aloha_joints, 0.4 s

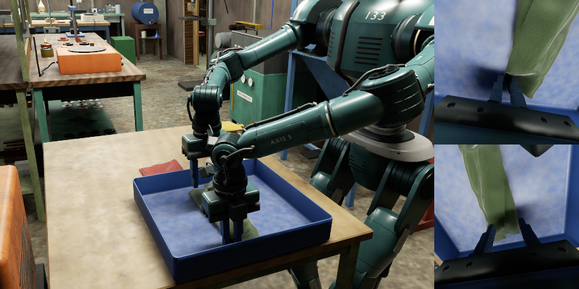R joints 67 12 -78 70 66 -89 -30, 512 -33 73, -1 -1 -100, 100 -6 -1, 50. L joints 79 20 -110 63 94 -67 -52, 537 148 17, -6 1 -100, -99 8 6, 15. Torso joints 440. Base. Camera 891 757 518, -43 -83 -37, -89 45 2
[1.384, 0.357, -1.914, 1.096, 1.640, -1.177, -0.905, 0.14, 1.162, 0.202, -1.362, 1.230, 1.155, -1.557, -0.520, 0.46, 0.440, 0.000, 0.000, 0.000]

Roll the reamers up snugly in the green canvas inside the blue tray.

[1.382, 0.356, -1.914, 1.090, 1.641, -1.177, -0.909, 0.09, 1.162, 0.202, -1.362, 1.229, 1.155, -1.557, -0.521, 0.46, 0.440, 0.000, 0.000, 0.000]
